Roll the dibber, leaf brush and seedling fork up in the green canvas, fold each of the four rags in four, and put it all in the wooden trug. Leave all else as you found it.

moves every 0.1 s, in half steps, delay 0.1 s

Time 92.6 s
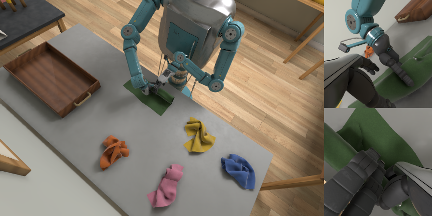C561 R514738421554540574476592468008t515534623i522558624m504555623e475676461 L523728410488598483558521579085t515504624i521403626m504403626e609711415

hold
hold
hold
hold
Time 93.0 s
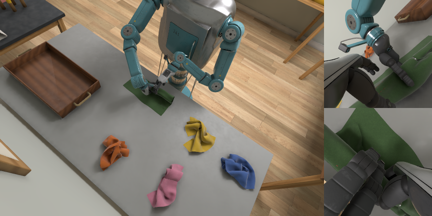C561 R514739421554540574476592468008t515534623i521558624m504555623e475676461 L523728410488598483558521579085t515504624i521403626m504403626e609711415

hold
hold
hold
hold
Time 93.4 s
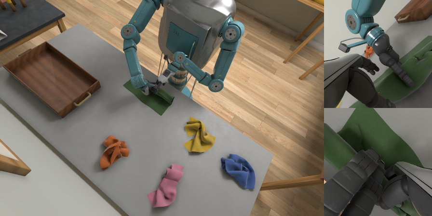C561 R514739421554540574476592468008t515534623i521558624m504555623e475676461 L523728410488598483558521579085t515504624i521403626m504403626e609711415

hold
hold
hold
hold
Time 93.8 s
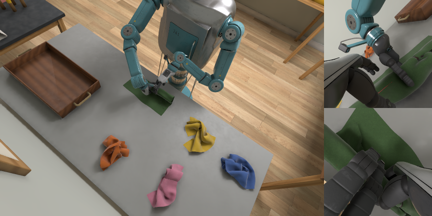C561 R514739421554540574476592468008t515534623i521558624m504555623e475676461 L523728410488598483558521579085t515504624i521403626m504403626e609711415

hold
hold
hold
hold
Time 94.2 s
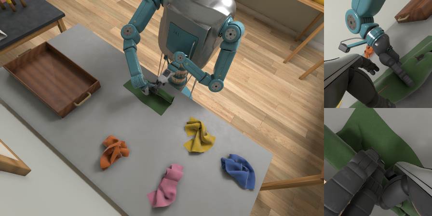C561 R514739421554540574476592468008t515534623i521558624m504555623e475676461 L523728410488598483558521579085t515504624i521403626m504403626e609711415

hold
hold
hold
hold
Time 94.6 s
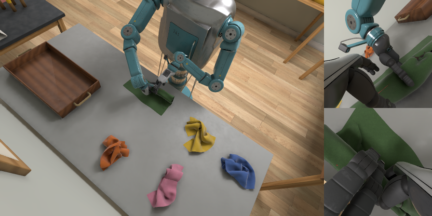C561 R514739421554540574476592468008t515534623i521558624m504555623e475676461 L523728410488598483558521579085t515504624i521403626m504403626e609711415

hold
hold
hold
hold
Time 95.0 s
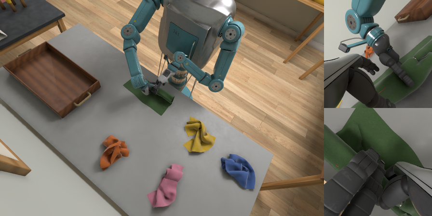C561 R514739421554540574476592468008t515534623i521558624m504555623e475676461 L523728410488598483558521579085t515504624i521403626m504403626e609711415

hold
hold
hold
hold
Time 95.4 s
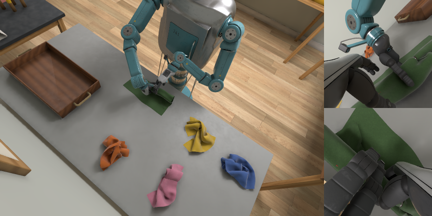C561 R514739421554540574476592468008t515534623i521558624m504555623e475676461 L523728410488598483558521579085t515504624i521403626m504403626e609711415

hold
L498510501t500499500m500501500
L498520501t500498500
L500530500t500494501i500503501m500502500
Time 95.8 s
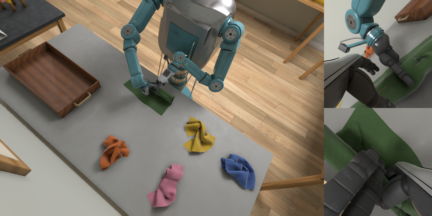C561 R514739421554540574476592468008t515534623i521558624m504555623e475676461 L523729410488598483558521579085t515503624i521403626m504403626e609711415

L500534500t500499500i500499500m500500499
L498536501501500502500t500496500i500502500m500501500
L498534501t500501499i500499499m500501500
L500530500t500499500i500499500
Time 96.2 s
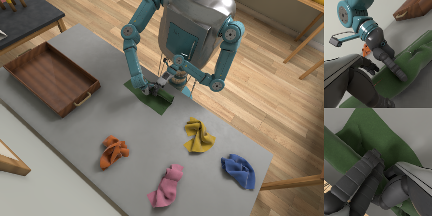C561 R514739421554540574476592468008t515534623i521558624m504555623e475676461 L523735410488598483558521579081t515500625i521404626m504404625e611711417

L499526498t500502500i500501500
Li500502500
L500506500
hold
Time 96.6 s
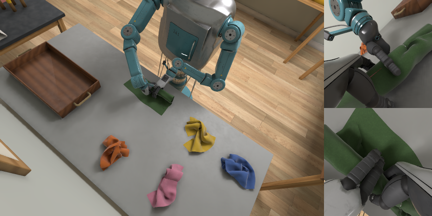C561 R514739421554540574476592468008t515534623i521558624m504555623e475676461 L522741410488598484558521579080t515500625i521405626m504405625e612712417

hold
hold
Lt500498500i500502500m500503500
Lt500496500i500504500m500505500
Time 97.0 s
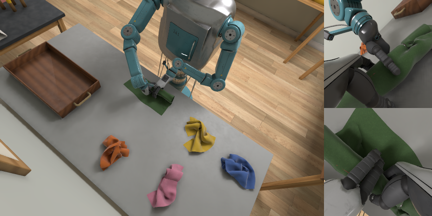C561 R514739421554540574476592468008t515534623i521558624m504555623e475676461 L522741410487598484558521579080t515501625i521406626m504405625e613712418

Lt500496500i500504500m500505500
Lt500496500i500504500m500505500
Lt500496500i500504500m500505500
Lt500496500i500504500m500505500
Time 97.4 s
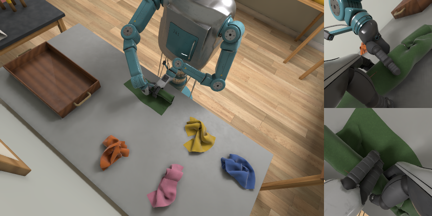C561 R514739421554540574476592468008t515534623i521558624m504555623e475676461 L522741410487598484558521579071t515497625i521410626m504410625e613712418

Lt500496500i500504500m500505500
Lt500496500i500505500m500505500
Lt500496500m500505500
Lt500496500i500505500m500505500
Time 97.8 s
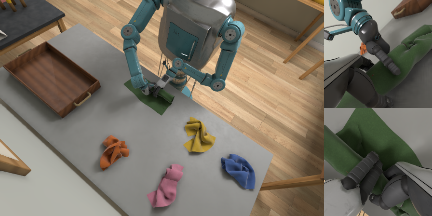C561 R514739421554540574476592468008t515534623i521558624m504555623e475676461 L522741410487598484558521579061t515492625i521415626m504416625e613712418

Lt500496500i500505500m500505500
Lt500496500i500505500m500505500
Lt500496500i500505500m500505500
Lt500496500i500505500m500505500
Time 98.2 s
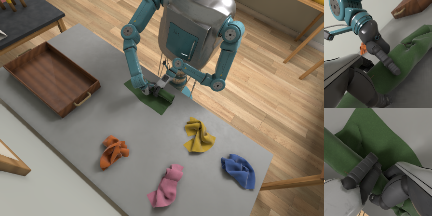C561 R514739421554540574476592468008t515534623i521558624m504555623e475676461 L522741410487598484558521579051t515488625i521420626m504422625e613712418

Lt500496500i500505500m500505500
Lt500496500i500505500m500505500
Lt500496500i500506500m500505500
Lt500495500i500506500m500505500
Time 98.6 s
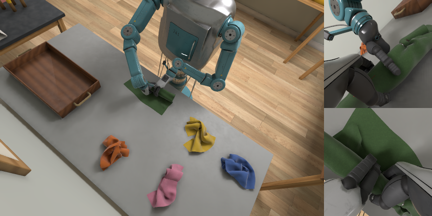C561 R514739421554540574476592468008t515534623i521558624m504555623e475676461 L522741410487598484558521579041t515483625i521425626m505429625e613712418

Lt500495500i500506500m500505500
Lt500495500i500506500m500505500
Lt500495500i500507500m500505500
Lt500495500i500507500m500505500
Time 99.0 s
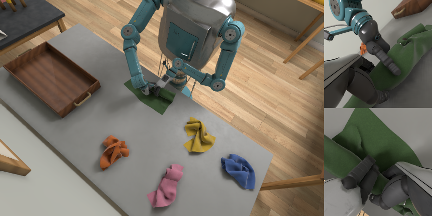C561 R514739421554540574476592468008t515534623i521558624m504555623e475676461 L522741410487598484558521579030t515478625i521431626m505435625e613712418

Lt500494500i500503500m500505500
Lt499494500i500502499m500505500
Lt499494500m500505500
Lt499494500m500505500
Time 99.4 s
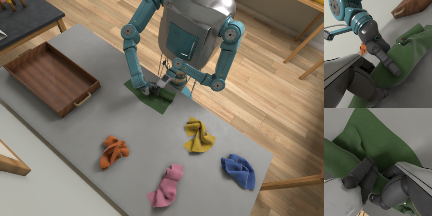C561 R514739421554540574476592468008t515534623i521558624m504555623e475676461 L522741410487598484558521579021t516473625i521433626m505441626e613712418

Lt499493500m500506500
Lt500493500m500506500
Lt500492499m500506499
Lt500492499i500502500m500506499
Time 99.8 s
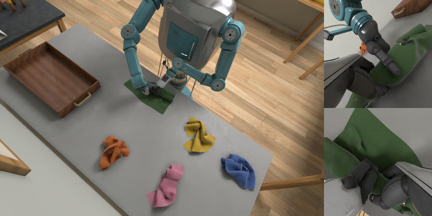C561 R514739421554540574477592468008t515534623i521558624m504555623e475676461 L522741410487598484558521579013t515468625i521433626m505447626e613712418

Lt500494498i500503499m500502498
Lt500491497i500506499m500503498
Lt500491497m500504498
Lt500491498i500507499
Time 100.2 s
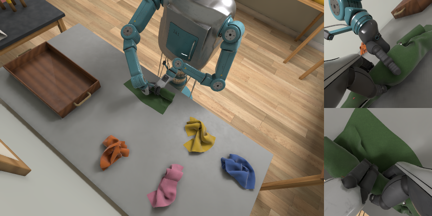C561 R514738421554540574477592468008t514534623i521558624m504556624e475676461 L522741410487598484558521579009t515464625i521433626m504448625e613712418

Lt500492498
Lt500491497i500508498m500504498
Lt501490497i500508498
Rm500499500 Lt501489496i500509497m500504498
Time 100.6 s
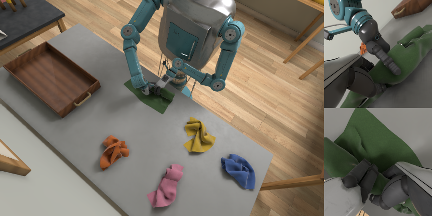C561 R514738421554540574477592468008t514534623i521558624m504556624e475676461 L522741410487598484558521579004t516461624i521434626m504450625e613712418

Lt501489496i499509498
hold
Rt502510497
R500500500i500493498 Li500508498
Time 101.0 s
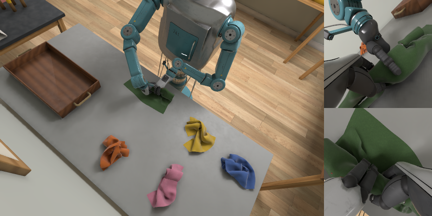C561 R514739421554540574477592468008t514534623i521558624m504556624e475676461 L522741410487598484557521579000t517459623i521436625m504450625e613712418

Rt502507498i500496499m500502500
R500498500t502497501i500506501m500510501
R500498500500500500500t501486501i500516501m500518501
R500498500t501484502i500517501m500515501
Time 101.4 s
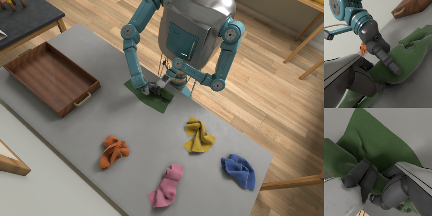C561 R514738421554540574477592468010t514534623i521559625m504557625e475676461 L522741410487598484557521579000t517458623i521436625m504450625e613712418

R499500498498500501500t500485501i500516500m501515500
R496502498t500493501i499511500m501517500
R496502498t500497500i499508500m501518499
R497502500500500500500m500517499
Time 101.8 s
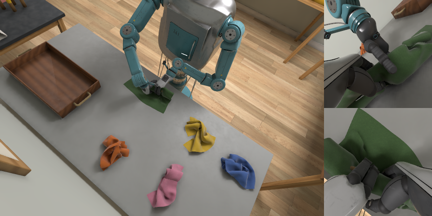C561 R515737421554541573476591467040t515518625i521576625m504568625e474675461 L522741410487598484558521579000t517457622i521439624m504450625e613712418

Rm500517500 Lt499497499i500501500m501502499
R494504499500498500500i501500500m500516500 Lt498500500i500499500
R494504499i501499500
R494502499500500500500t500499500m500517501 Lm500502499
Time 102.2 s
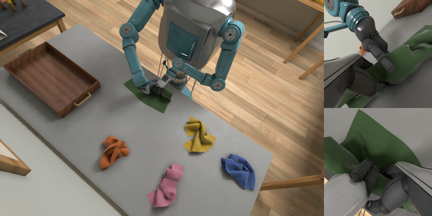C561 R515736421553543573475590466046t515517625i521581625m505574624e473675462 L523741411487598484558521579000t518457622i521439624m504450625e613712418

R496502498497500502500t500497500i500501500m500519501
R494502495492500506500i500501500m499519501
R486502488487500510500i500500499
R476502478482500513500i500499500m499517501
